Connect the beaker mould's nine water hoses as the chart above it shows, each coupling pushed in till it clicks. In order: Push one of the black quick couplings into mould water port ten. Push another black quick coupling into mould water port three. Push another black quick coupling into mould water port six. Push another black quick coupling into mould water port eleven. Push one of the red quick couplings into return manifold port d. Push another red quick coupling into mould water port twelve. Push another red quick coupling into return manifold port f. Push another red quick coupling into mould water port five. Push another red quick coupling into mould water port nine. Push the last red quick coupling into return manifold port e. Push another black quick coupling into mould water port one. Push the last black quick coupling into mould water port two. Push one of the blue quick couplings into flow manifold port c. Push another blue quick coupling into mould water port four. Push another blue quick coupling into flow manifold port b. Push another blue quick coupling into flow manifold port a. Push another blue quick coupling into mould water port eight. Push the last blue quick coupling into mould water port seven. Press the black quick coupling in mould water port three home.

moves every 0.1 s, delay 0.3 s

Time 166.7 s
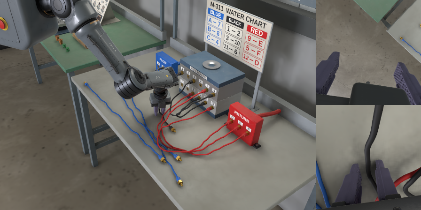C536 R500746563495598520598500522026e474650486 L337585692500600500589500455094e339520615

hold
hold
hold
hold
R500500500500500500497
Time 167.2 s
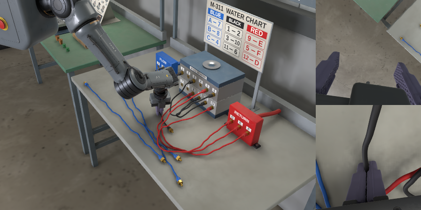C536 R500746563495598520598500522006e474650486 L337585692500600500589500455094e339520615

hold
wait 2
R500500500500500500505
hold
hold
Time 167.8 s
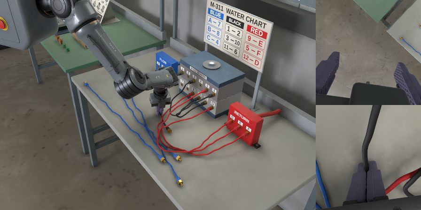C536 R500746563495598520598500522006e474650486 L337585692500600500589500455094e339520615

hold
hold
hold
hold
hold
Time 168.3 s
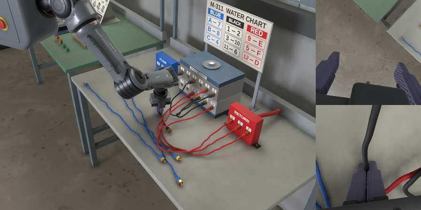C536 R500746563495598520598500522006e474650486 L337585692500600500589500455094e339520615

hold
R499500499
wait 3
R498500504
R495499509
R491497516500501500500
R488495522500502500500
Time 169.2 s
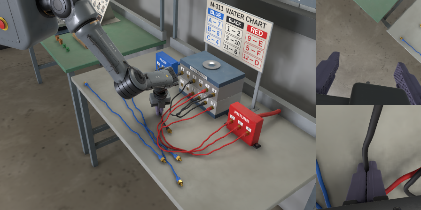C536 R499746563495598520598500522006e474650486 L337585692500600500589500455094e339520615

R487494524500502500500
R488494524500503500500e493509514
R488494523500503500500
R488493524501503500500
